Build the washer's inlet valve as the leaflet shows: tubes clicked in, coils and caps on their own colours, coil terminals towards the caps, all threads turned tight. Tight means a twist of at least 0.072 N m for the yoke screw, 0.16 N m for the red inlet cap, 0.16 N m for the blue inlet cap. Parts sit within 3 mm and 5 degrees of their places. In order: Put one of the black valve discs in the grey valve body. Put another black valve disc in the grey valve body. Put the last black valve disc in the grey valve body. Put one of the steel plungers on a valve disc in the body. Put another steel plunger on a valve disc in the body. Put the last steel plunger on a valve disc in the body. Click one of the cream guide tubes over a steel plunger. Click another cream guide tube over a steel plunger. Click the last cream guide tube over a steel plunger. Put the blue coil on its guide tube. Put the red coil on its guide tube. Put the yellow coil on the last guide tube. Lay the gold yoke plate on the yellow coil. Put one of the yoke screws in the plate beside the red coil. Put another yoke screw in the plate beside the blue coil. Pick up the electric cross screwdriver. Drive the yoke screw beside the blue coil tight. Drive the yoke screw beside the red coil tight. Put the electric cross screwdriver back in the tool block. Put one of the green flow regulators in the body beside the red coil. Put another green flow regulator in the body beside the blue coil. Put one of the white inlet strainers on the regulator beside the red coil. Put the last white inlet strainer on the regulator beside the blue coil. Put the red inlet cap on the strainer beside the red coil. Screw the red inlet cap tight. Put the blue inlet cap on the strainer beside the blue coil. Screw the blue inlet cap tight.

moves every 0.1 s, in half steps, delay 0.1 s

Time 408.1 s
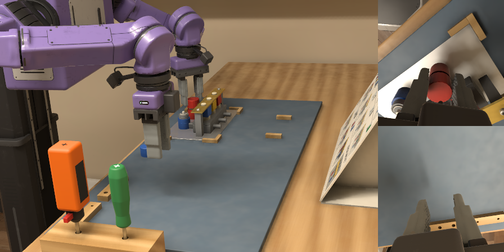C520 R479615521500600500467500406035e396555508 L495631648500600500593500537033e491596729

L498498499500502500500
hold
hold
L495498497500450500510
L493498493500400500507e516476501
L491498492500358500500e520466498
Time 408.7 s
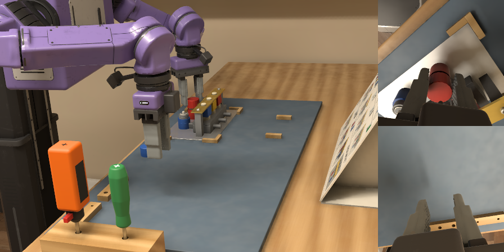C520 R479615521500600500467500406035e396555508 L494631647500600500589500545043e492595729

L492500490500342500500e520468498
L495500490500340500500e520466494
L498500489500338500500e520466494
L500500488500338500500e519468493
L502500489500338500500e519468493
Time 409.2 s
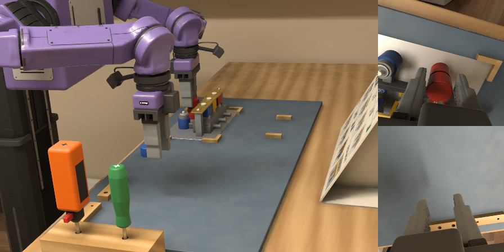C520 R479615521500600500467500406035e396555508 L493630645500600500503500600040e496588728

L505500489500338500500e518468495
L506500490500346500500e516470494
L506500494500386500500
L502500497500444500460
L499500502500524500500
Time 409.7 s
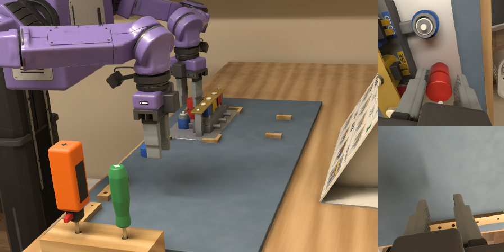C520 R479615521500600500467500406035e396555508 L494631643500600500421500561040e498583727

L494498506499592502500e490520505
L494498510499636502500e485530509
L495498511499656502500e481536507
L497498512500662500500e481534507
L500498512500662500500e481532507
